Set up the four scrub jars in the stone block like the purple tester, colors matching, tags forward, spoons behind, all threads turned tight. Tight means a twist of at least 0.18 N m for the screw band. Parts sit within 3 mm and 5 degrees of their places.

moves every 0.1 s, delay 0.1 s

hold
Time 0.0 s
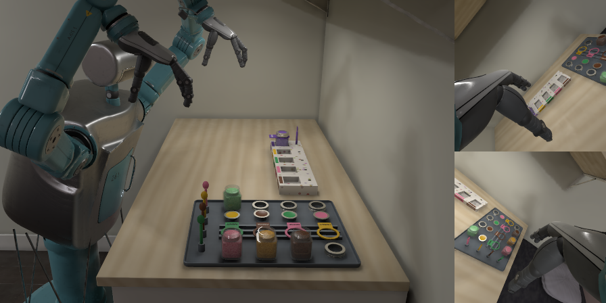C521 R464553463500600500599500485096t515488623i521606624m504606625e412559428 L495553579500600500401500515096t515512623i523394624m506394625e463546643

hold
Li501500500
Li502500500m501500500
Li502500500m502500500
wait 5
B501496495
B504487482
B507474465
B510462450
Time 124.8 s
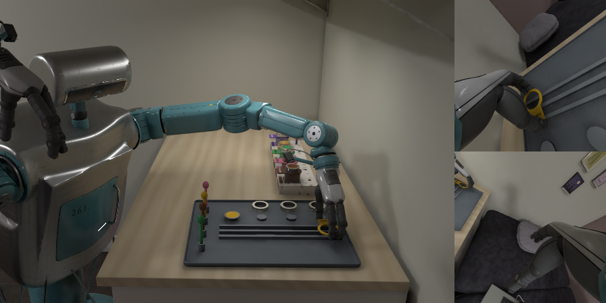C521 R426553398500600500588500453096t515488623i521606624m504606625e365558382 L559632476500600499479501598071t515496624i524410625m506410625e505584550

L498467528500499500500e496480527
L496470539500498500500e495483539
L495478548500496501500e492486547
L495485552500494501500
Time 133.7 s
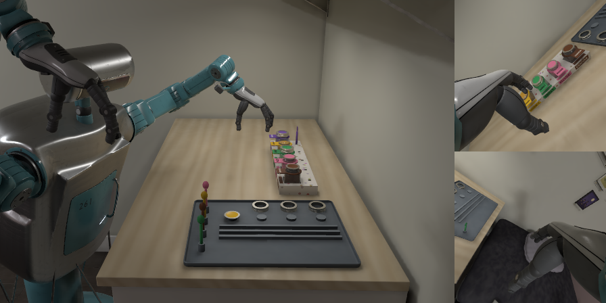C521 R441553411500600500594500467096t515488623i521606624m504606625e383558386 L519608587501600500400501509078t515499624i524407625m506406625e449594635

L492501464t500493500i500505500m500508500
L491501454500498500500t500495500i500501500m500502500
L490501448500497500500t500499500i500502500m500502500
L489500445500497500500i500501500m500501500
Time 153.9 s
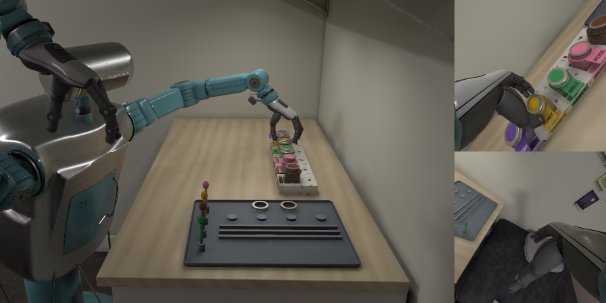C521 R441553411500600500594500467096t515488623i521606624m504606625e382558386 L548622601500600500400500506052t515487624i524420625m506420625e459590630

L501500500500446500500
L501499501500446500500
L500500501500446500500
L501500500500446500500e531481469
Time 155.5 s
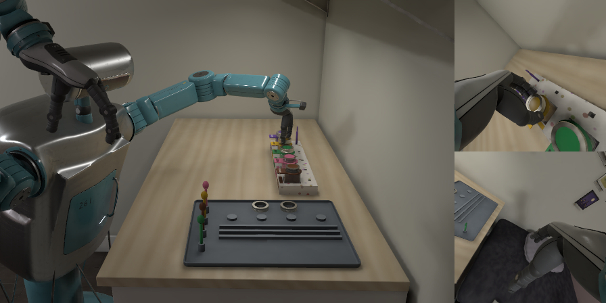C521 R441553411500600500594500467096t515488623i521606624m504606625e382558386 L548622601500600500454500411040t516481624i524426625m507426625e474580617

L500501500500553499500
L500501500500553500500
L500501500500553500500
L500500500499553500500
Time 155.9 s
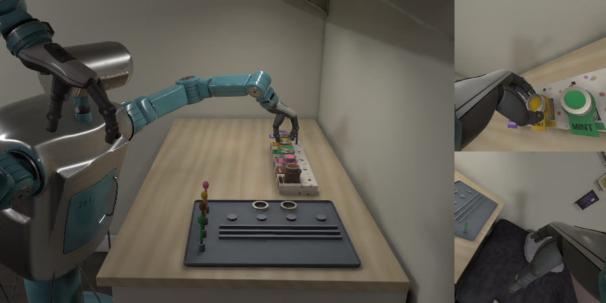C521 R441553411500600500594500467096t515488623i521606624m504606625e382558386 L548622601500600500405500468040t516481624i524426625m507426625e462587628

L500501501499554500500
L500501500500553500500
L500500500500552499500
L500501500500552499500
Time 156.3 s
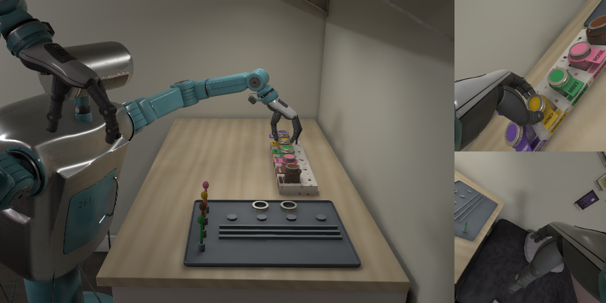C521 R441553411500600500594500467096t515488623i521606624m504606625e382558386 L548622601499600500410500543040t516481624i524426625m507426625e460589630

L500501500500553500500e527488481
L500500500500549500500t500489498i499505499m500505499
L501500500500540499500t500499500i500501500m500501500
L500500499500528499500t500501500i500499500m500499500
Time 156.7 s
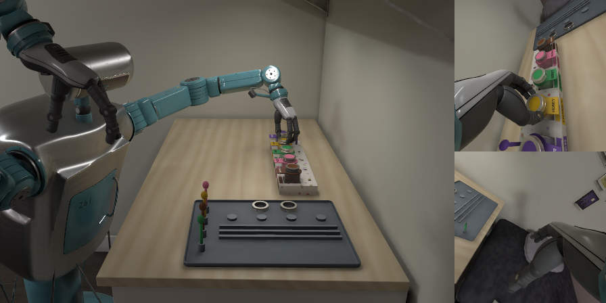C521 R441553411500600500594500467096t515488623i521606624m504606625e382558386 L548622601500600499457501590041t516481624i524425625m507426625e472585620

L500500499501514500500t499501500i500499500m500498500
L500500500501504500500t499501500i500498500m500498500
Lt499502500i500497500m500497500
Lt499505500i500495500m500495500
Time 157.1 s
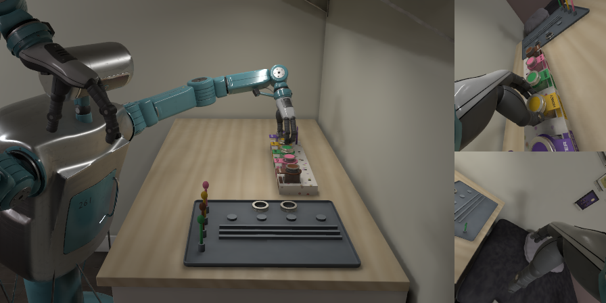C521 R441553411500600500594500467096t515488623i521606624m504606625e382558386 L548622601500600500468500595045t516484625i524423625m507424626e475584617

Lt499504500i500497500
Lt500502500
L500500500500495500500
Re500501500 L500500500500483500500e483500517
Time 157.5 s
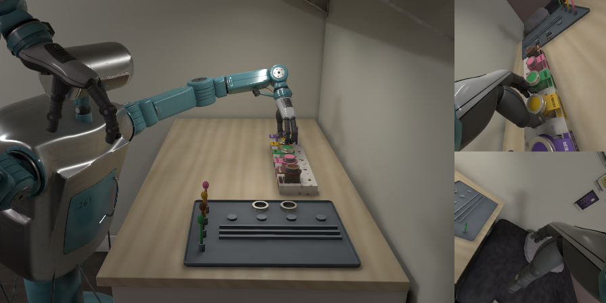C521 R441553411500600500594500467096t515488623i521606624m504606625e382558386 L548622601500600500466500594052t515487625i524420625m507419626e474585617

L500500501500470500500
L499500501500459500500
L500500500500452500500
L500500499499449500500
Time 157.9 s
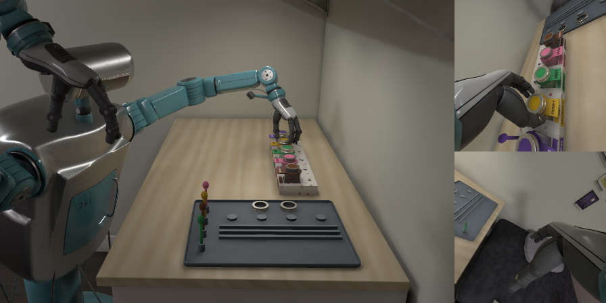C521 R441553411500600500594500467096t515488623i521606624m504606625e382558386 L548622601500600501422499562052t516487625i524420625m507419626e462587628

L500500499499448500500
L500500500499447499500
L500500500500446499500
L500500500500446500500
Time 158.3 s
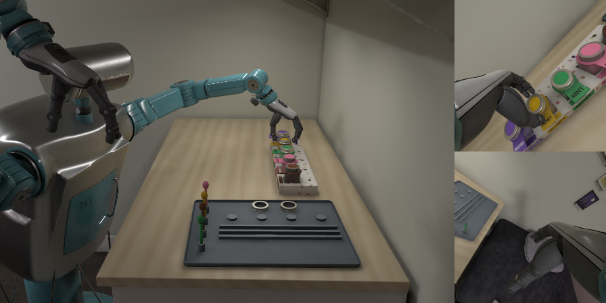C521 R441553411500600500594500467096t515488623i521606624m504606625e382558386 L548622601500600500400500491052t516487625i524420625m507419626e459589630

L501499500500446500500
L501499500500446500500e528482477
L501500500500445500500
L500500500500445500500e532479466
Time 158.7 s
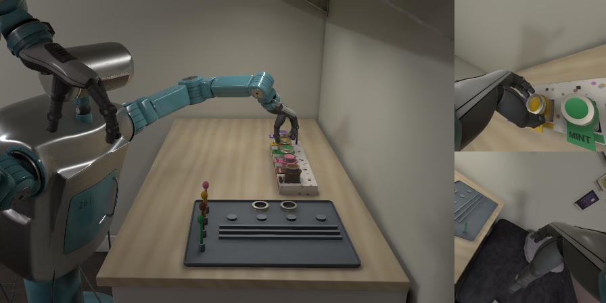C521 R441553411500600500594500467096t515488623i521606624m504606625e382558386 L548622601500600500436500423052t516487625i524420625m507419626e470583621

L500501500500449500500t500495500i500504500m500504500
L500500500500458500500t500494500i500505500m500510500
L500501499500470501500i500505500m500505500e517493475
L500500499500484501500t499500500i500505500m500506500
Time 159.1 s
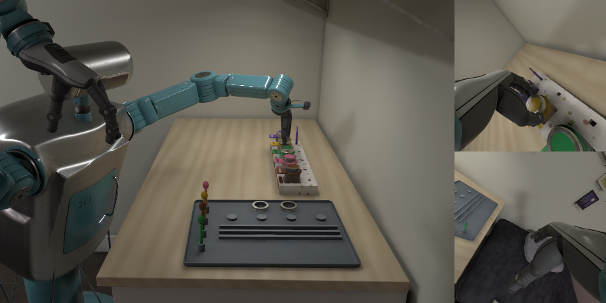C521 R441553411500600500594500467096t515488623i521606624m504606625e382558386 L548622601500600499492499400043t515483625i524425625m507426626e480578608

L500499500t500501500i500505500m500500499
Lt500495500i499502500m500504499
L500500500500504500500t502486498i499504499m500506498
L500501500500515500500t502478495i499507498m499509497
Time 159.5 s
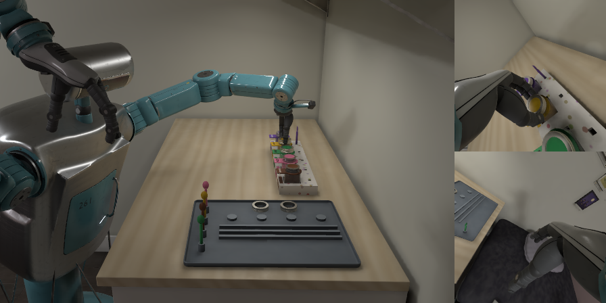C521 R441553411500600500594500467096t515488623i521606624m504606625e382558386 L548622601500600500495500400041t515483625i524426626m507427625e481577607

L500500500500527499500t502483497m500508498
L500500500500540499500t501483497i499509499m500510498
L500500500500550500500t500484497
L500500500500554500500t500486498i499508499m500509498
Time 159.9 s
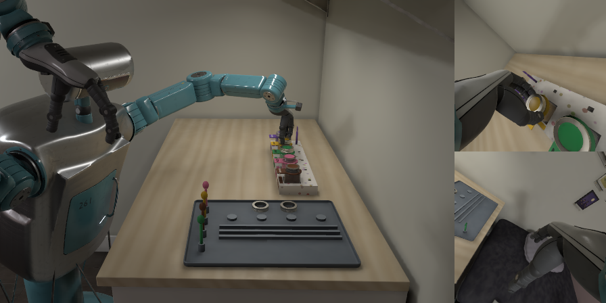C521 R441553411500600500594500467096t515488623i521606624m504606625e382558386 L548622601500600500444500417040t516481624i524427626m506427625e472581619

L500500500500554500500t500483497i499509498m500510497
L500500500500553500500t501481496i499510498
L500500500500553500500t501479496m500511497
L500501500500553500500t501479495
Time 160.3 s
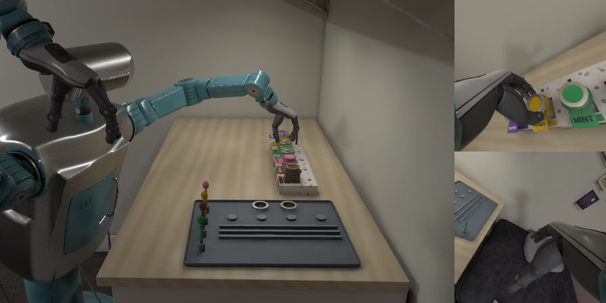C521 R441553411500600500594500467096t515488623i521606624m504606625e382558386 L548622601500600500402500480039t516481625i524427626m506428625e460589629

L500501500500552500500
L500500500500551500500e501498500
L500500501500551500500
L499500500500552500500
